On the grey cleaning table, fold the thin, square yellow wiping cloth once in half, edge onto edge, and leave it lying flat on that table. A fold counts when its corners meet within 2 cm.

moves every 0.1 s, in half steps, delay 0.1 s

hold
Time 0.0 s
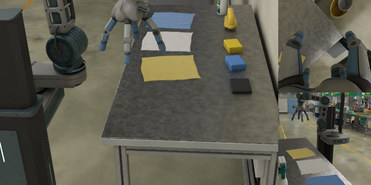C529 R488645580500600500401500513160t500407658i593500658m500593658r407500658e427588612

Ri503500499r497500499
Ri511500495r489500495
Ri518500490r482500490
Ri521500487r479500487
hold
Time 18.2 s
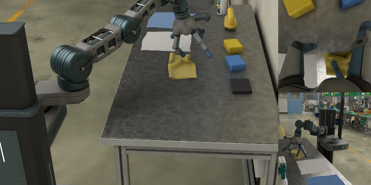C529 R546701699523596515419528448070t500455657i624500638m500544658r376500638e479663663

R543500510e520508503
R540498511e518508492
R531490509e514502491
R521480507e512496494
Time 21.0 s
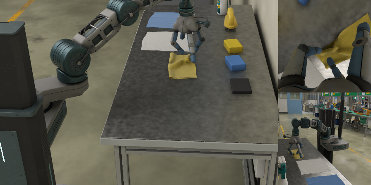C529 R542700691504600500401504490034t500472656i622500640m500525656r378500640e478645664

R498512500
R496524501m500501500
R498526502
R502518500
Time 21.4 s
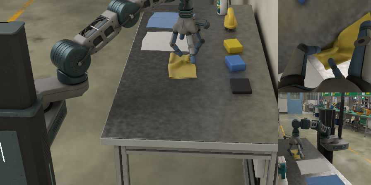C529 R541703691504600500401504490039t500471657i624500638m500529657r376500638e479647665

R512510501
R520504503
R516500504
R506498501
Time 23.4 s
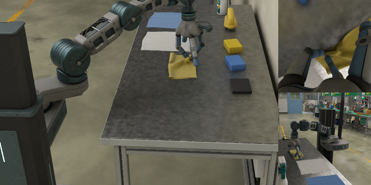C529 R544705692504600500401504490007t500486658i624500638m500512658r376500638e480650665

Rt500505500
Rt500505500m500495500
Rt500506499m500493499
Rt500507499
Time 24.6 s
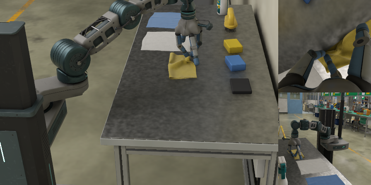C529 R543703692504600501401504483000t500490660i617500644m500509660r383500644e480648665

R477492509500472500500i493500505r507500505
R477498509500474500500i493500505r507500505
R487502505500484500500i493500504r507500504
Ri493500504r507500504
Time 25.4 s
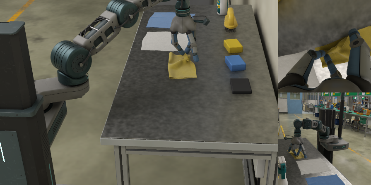C529 R538701695504600502408504462000t500491660i601500654m500509660r399500654e478647664

R512512501500506500500
R514516501500508500500
R510514502500508500500
R499508504500498500500
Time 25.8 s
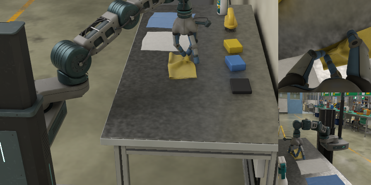C529 R540703695504600501406504465000t500491660i598500656m500509660r402500656e479649665

R486502509500488500500
R477498509500484500500
R476500505500486500500
R485500501500492500500
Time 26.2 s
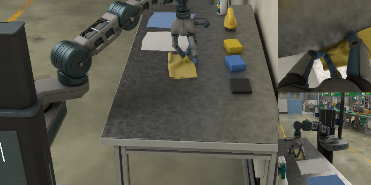C529 R538704696503600502408504460000t500491660i597500656m500509660r402500656e478650666

hold
hold
hold
R498484500500498500500
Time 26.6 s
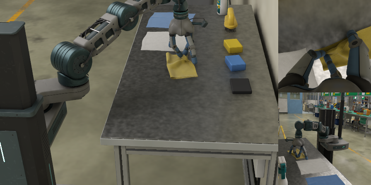C529 R536704696504600502410504457000t500491660i597500656m500509660r402500656e477650665

R498466500500494500500
R494450492500490500500
R489444485500488500500
R485444478500488500500
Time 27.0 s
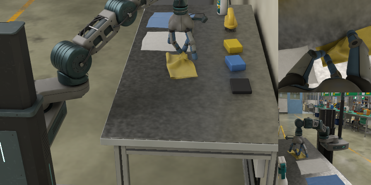C529 R536698696503600502412504453000t500491660i597500656m500509660r402500656e476644664

R483448476500486500500
R482456473500488500500
R481464475500490500500
R487480485
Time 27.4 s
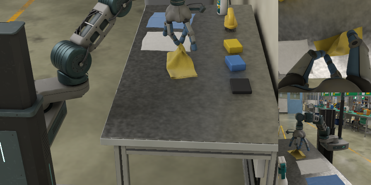C529 R532687691504600502417504445000t500491660i597500656m500509660r402500656e471633659

R495494495
hold
hold
hold
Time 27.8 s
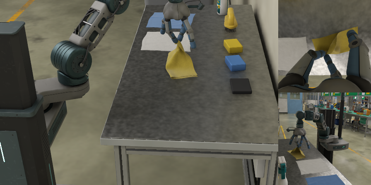C529 R531685689503600502418504443000t500491660i597500656m500509660r402500656e470631657

hold
R513504495500512500500
R529508490500524500500
R538510488500528500500
R533510491500526500500
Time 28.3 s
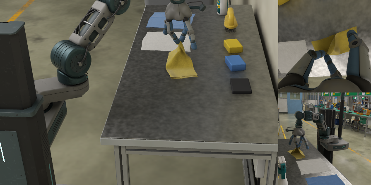C529 R534686688503600502413504450000t500491660i597500656m500509660r402500656e471632658

R520504494500516500500
R508500500
hold
hold
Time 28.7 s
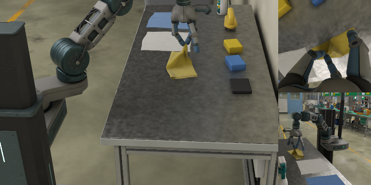C529 R538687686503600501408503461000t500491660i597500656m500509660r402500656e473633659

hold
R478502497500488500500
R454506496500476500500
R439514496500472500500
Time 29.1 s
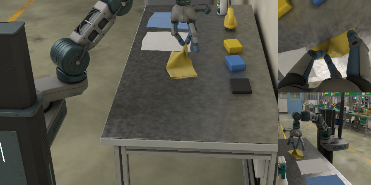C529 R537687686503600502409504458000t500491660i597500656m500509660r403500656e473633659

R437524498498472500500
R444530502498476500500e483524476
R454530504500480502500e484526472
R473520502500488502500
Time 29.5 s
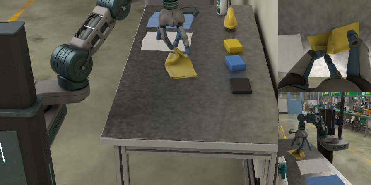C529 R525691686504600502419505441000t500491660i597500656m500509660r402500656e470637656

hold
R498502502
hold
hold
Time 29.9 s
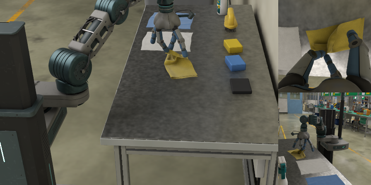C529 R521694687504600502422504437000t500491660i597500656m500509660r403500656e469640654

R516480502500490502500
R532460503500480500500e505460497
R526458504500476500500e499462494
R512468503500474500500
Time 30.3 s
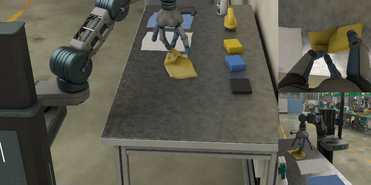C529 R525690687503600502427503432000t500491660i597500656m500509660r403500656e469635654

R491488502500474500500
R475504501500476498500
R480506497502486498500
hold
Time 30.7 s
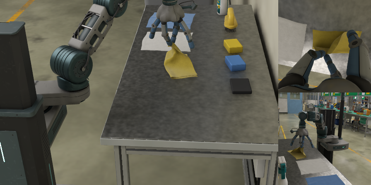C529 R524687687502600502441503419000t500491660i597500656m500509660r403500656e468633652

hold
hold
hold
hold
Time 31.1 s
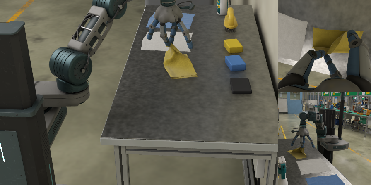C529 R523687687502600503442504418000t500491660i597500656m500509660r403500656e468633651

R484506496
R473516494
R473528500500506500500
R482536508498510500500
R492526508498508502500
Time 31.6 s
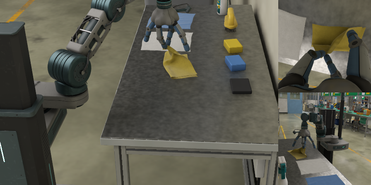C529 R519690687503600504441505419000t500491660i597500656m500509660r403500656e466637650

R497508503
R500500500
hold
hold
hold
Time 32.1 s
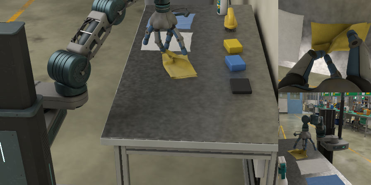C529 R517693688502600502438503421000t500491660i597500656m500509660r403500656e466639651

hold
R522508511500514500500e512510509
R546518525500530500500
R556524533500538500500
R556524535502538498500
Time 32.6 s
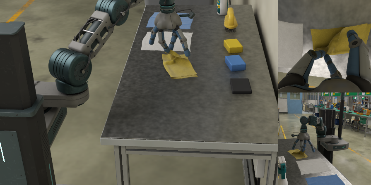C529 R524696691502600502428503431000t500491660i597500656m500509660r403500656e469641654

R552526532502538498500
R545528529500538498500
R532526524500534498500
R519520515500530498500
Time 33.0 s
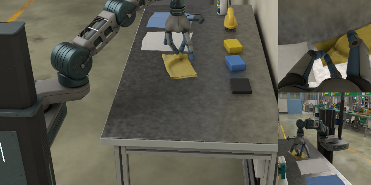C529 R533702698503600501412503453000t500491660i597500656m500509660r403500656e475646665

R511512505500518498500
hold
hold
hold
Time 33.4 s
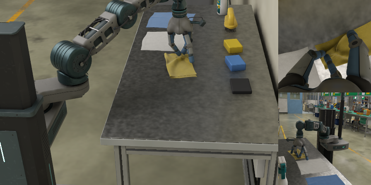C529 R535704699503600501407504463000t500491660i597500656m500509660r403500656e476649668

R500498500
R500496500t500510494i507500497m500485492r493500497
R502492500t500496497i515500492m500502496r485500492
R504486501t500497498i520500488m500500497r480500488
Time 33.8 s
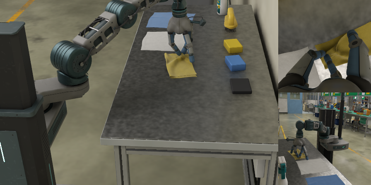C529 R535703699504600501407504463000t500490660i600500655m500509660r400500655e476649668

R504480499t500487499m500514498
R504476499t500476499i512500491m500526499r488500491
R502484500t500474499i508500493m500527499r492500493
Rt500480499i506500494m500526500r494500494
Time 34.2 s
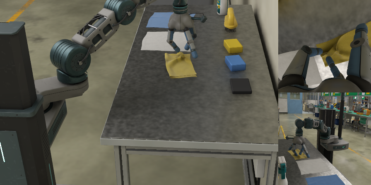C529 R536699699504600501407504463032t500473658i619500643m500524657r381500643e475645668

Rt500487500
hold
R500498500
R502500500500500498500
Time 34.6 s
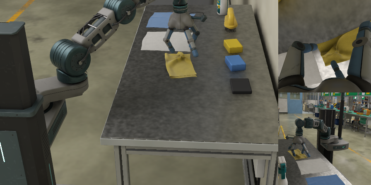C529 R536699699504600501407504463068t500456657i623500639m500544657r377500639e475644668

R501504496504496491500
R497508493508492483500
R494512488509490479500e495556466
R494514490508490481500e490554461
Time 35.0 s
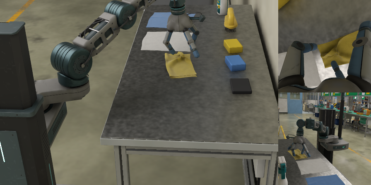C529 R537700698512599506410514459069t500456657i624500639m500544657r376500639e476649666

R508510492505494489500e498538475
R526506494e509512486
R538504494
R543500491
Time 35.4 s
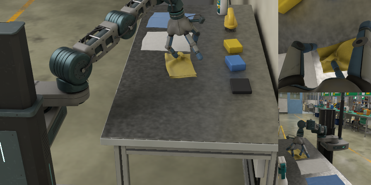C529 R540702696519598509412521457069t500456657i624500639m500544657r376500639e475657660

R543500493
R541500493
R541498491
R538498494
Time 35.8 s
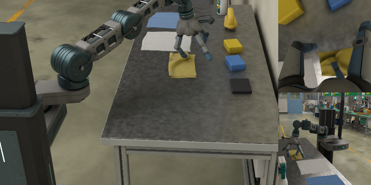C529 R549702694519598509412521457069t500456657i624500639m500544657r376500639e480657661

R528490496
R515480499
R503466503
R497460505
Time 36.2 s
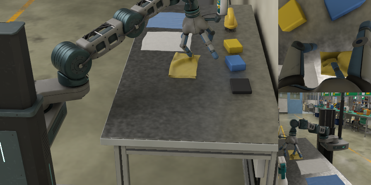C529 R554699693519598509412521457069t500456657i624500639m500544657r376500639e483656662

R495472503
hold
hold
hold
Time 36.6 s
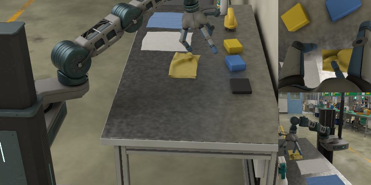C529 R553695694519598509412521457069t500456657i624500639m500544657r376500639e482651662

R481504492
R465512484
R467524482
R480534489
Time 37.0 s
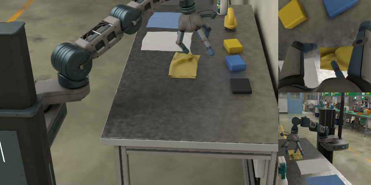C529 R549696692520598509412522457069t500456657i624500639m500544657r376500639e480652661

R493534496
R498524498
R500516500
R500512500
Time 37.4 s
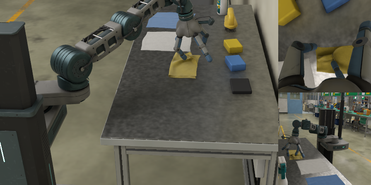C529 R548702691519598509412521457069t500456657i624500639m500544657r376500639e480658659

R500506500
hold
hold
R500488500500494502500
R500474500500486502500t500494500m500506500
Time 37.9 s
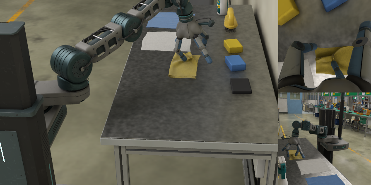C529 R548703691519598509412521457069t500456657i624500639m500544657r376500639e481659659

R500466498497478503500t500490500m500510500
R498468498497468505500
R497476497494464507500
R495486495494462507500
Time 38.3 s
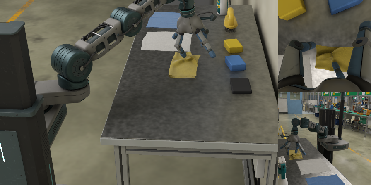C529 R547697691514598510420518443085t500448657i624500639m500552657r376500639e481653658

R493492494494462507500
R493496494495462505500
R493500494495462505500
R493502494493462505500
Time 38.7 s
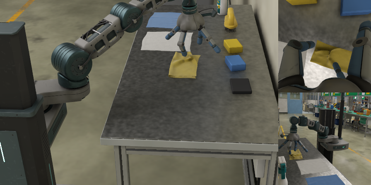C529 R546695690507599508439511422089t500446657i624500639m500554657r376500639e481648657

R491502494493462505500
R491502496493462503500
R493502494493462503500
R493504494494462501500
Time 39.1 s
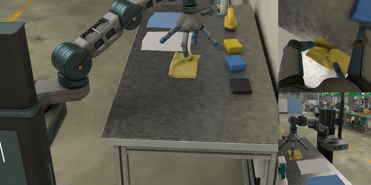C529 R544696688502600504463505407089t500446657i624500639m500554657r376500639e481645656

R493504496496464501500
R493504496496464501500
R495504495496462501500
R493506496498462500500
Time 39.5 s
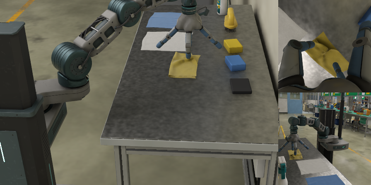C529 R542697687500600501490501400089t500446657i624500639m500554657r376500639e480641654

R495510497500462500500
R497514495502462500500
R498518500502462500500
R498522498500464500500
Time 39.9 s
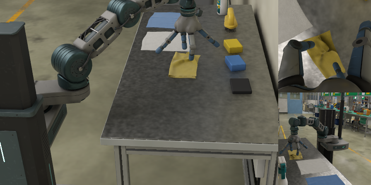C529 R541699687500600500519500402089t500446657i624500639m500554657r376500639e480642651

R500522500500466500500
R500522502500468500500
R500518498500482500500
R500512500500494500500
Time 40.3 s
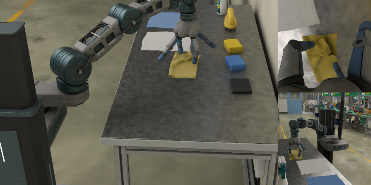C529 R541704686501600500544500410089t500446657i624500639m500554657r376500639e481647648

R500508500
hold
hold
hold
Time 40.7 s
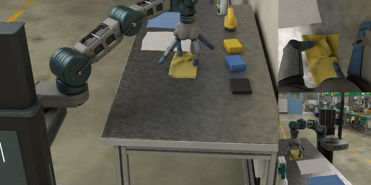C529 R541706686501600500546500411089t500446657i624500639m500554657r376500639e481648647

R502502500
Rt500497500m500503500
Rm500504500
Rt500496500
R500502500m500504500
Rt500495501m500506501
Rt500495501
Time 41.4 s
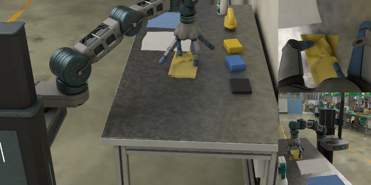C529 R541706686501600500546500411095t500443657i624500639m500557657r376500639e481648647

Rm500506500
Rt500497500
Rt500495500m500507500
hold
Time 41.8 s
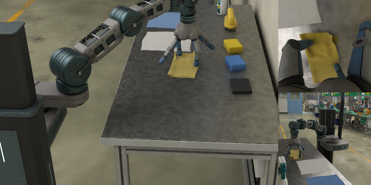C529 R541706686501600500546500411103t500439658i624500639m500561657r376500639e481649647

hold
Rm500501500
Rt500504500i499500501m500493500r501500501
Rt500508499i496500504m500488499r504500504
Rt500509499i493500506m500486499r507500506
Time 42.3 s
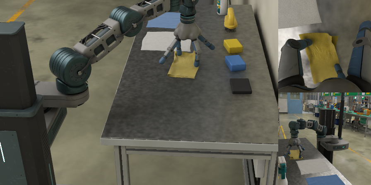C529 R541706686501600500546500411107t500437658i624500639m500563658r376500639e481649647

Rt500509499i493500506m500488499r507500506
Rt500507500i493500506r507500506
Rt500506500i493500505r507500505
Rt500505500i497500502m500497500r503500502
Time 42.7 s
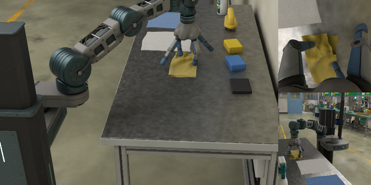C529 R541706686501600500546500411083t500447657i616500645m500550657r384500645e481649647

Ri500500499m500497500r500500499
Ri500500499r500500499
hold
Ri501500499r499500499
